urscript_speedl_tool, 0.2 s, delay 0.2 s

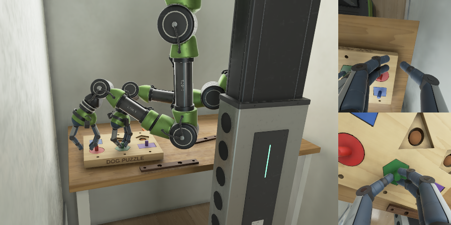R -190 505 1088, 2 100 8, 63 -8 77, 5, tips 0 -10 145, 12 15 147, -12 10 146. L -307 460 964, 0 100 0, -95 0 -32, 22, tips 0 20 145, 12 -19 147, -12 -19 147. Base. Camera 563, 1 31 95, 100 -4 0

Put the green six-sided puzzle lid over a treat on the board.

speedl(in_tool([-0.006, 0.022, -0.060, 0.00, -0.01, 0.04]), a=5) # right
rq_move(224) # right
set_thumb([0.000, -0.021, 0.001]) # right
set_index([0.000, 0.013, 0.001]) # right
set_middle([0.000, 0.015, 0.000]) # right
speedl(in_tool([-0.030, -0.032, 0.004, 0.01, 0.01, 0.04]), a=5) # left
rq_move(207) # left
set_thumb([0.000, 0.000, 0.000]) # left
set_index([0.000, 0.000, 0.000]) # left
set_middle([0.000, 0.000, 0.000]) # left
set_base([0.000, 0.000, 0.00])
